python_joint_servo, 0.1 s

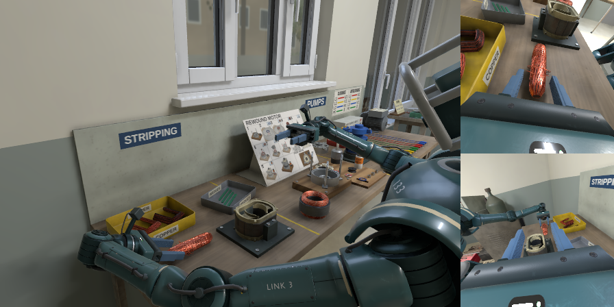R joints 67 46 -47 83 -36 65 -63, 525 -125 258, 3 100 -6, 100 -3 0, 54. L joints 63 37 -32 32 106 -109 80, 553 318 30, -8 -89 -45, -100 9 -1, 54. Torso joints 259. Base. Camera -12 642 521, 69 -65 -32, -69 -73 0
right.servo_j([1.170, 0.808, -0.817, 1.456, -0.620, 1.140, -1.096])
right.gripper.move(0.054)
left.servo_j([1.099, 0.640, -0.561, 0.560, 1.858, -1.908, 1.404])
left.gripper.move(0.054)
torso.move(0.259)
base.move(0.000, 0.000, 0.000)

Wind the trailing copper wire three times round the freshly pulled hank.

right.servo_j([1.168, 0.808, -0.817, 1.457, -0.620, 1.139, -1.098])
left.servo_j([1.127, 0.695, -0.582, 0.658, 1.929, -1.924, 1.506])
torso.move(0.260)
